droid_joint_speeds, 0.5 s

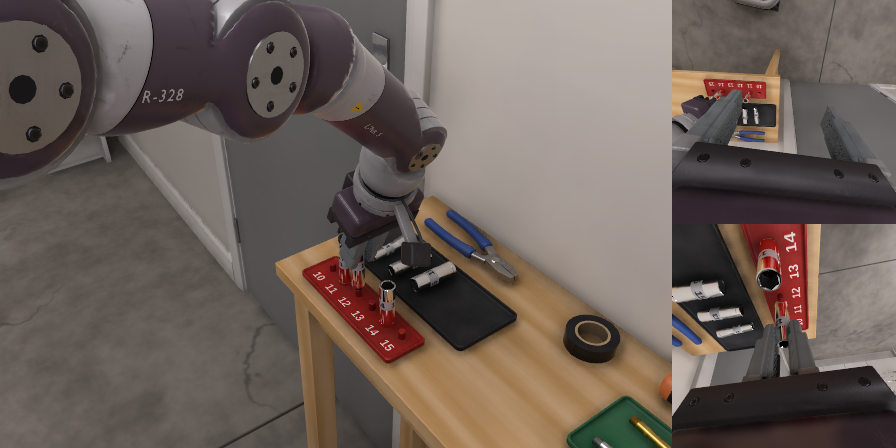R joints -28 76 21 35 30 44 -92, 524 142 81, -5 37 -93, -99 -14 0, 16. L joints 13 18 13 114 0 35 -13, 398 268 304, 0 0 -100, 0 100 0, 94. Torso joints 895. Camera 232 -436 607, 33 73 -60, 90 -43 -3

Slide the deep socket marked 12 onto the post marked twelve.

[0.00, 0.08, -0.03, -0.05, 0.00, 0.00, 0.00, 1.00, 0.00, 0.00, 0.00, 0.00, 0.00, 0.00, 0.00, 0.00, 0.000]
